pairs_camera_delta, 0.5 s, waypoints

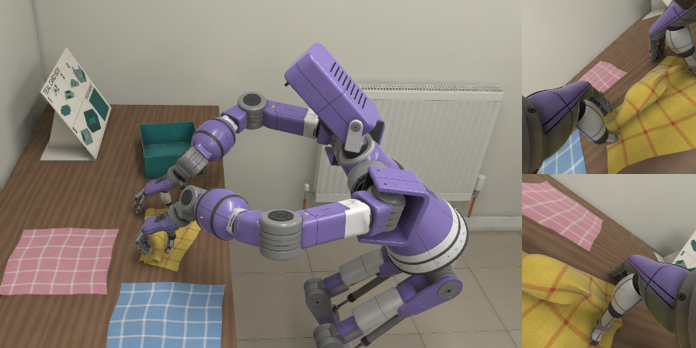R -325 120 1712, -10 84 54, -99 -15 4, 96, tips 14 -18 120, 21 104 125, 4 107 126, -13 107 122. L -287 204 1537, -12 83 54, 98 18 -5, 39, tips 15 -21 125, 21 -74 126, 4 -74 125, -12 -74 122. Base. Camera 1051, 6 -84 -54

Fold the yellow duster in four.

R: position x=+0 y=+1 z=+1 rotation rx=+0.1 ry=-0.2 rz=+0.3 thumb thumb_x=+2 thumb_y=+2 thumb_z=+1 index index_x=+0 index_y=+2 index_z=+0 middle middle_x=+0 middle_y=+0 middle_z=+0 ring ring_x=+0 ring_y=+0 ring_z=+0 | L: position x=+9 y=+2 z=-1 rotation rx=+0.0 ry=+0.9 rz=+0.6 grip=-26 thumb thumb_x=+0 thumb_y=-11 thumb_z=+0 index index_x=+0 index_y=+12 index_z=+0 middle middle_x=+0 middle_y=+12 middle_z=+0 ring ring_x=+0 ring_y=+12 ring_z=+0 | base forward=+0 left=+0 turn_left=+0.0
